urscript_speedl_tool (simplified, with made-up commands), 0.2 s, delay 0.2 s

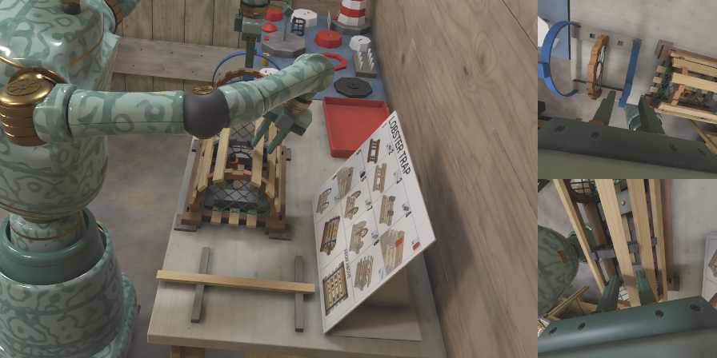R 64 794 1182, -41 91 1, 91 41 -3, 29. L 20 735 1483, 0 100 0, -3 0 -100, 40. Base. Camera 956, 6 60 80, 100 -9 0

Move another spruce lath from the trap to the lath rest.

right: speedl(in_tool([0.000, -0.003, 0.015, 0.00, 0.00, 0.00]), a=5)
right: rq_move(188)
left: speedl(in_tool([0.000, 0.000, 0.000, 0.00, 0.00, 0.00]), a=5)
left: rq_move(162)
set_base([0.000, 0.000, 0.00])
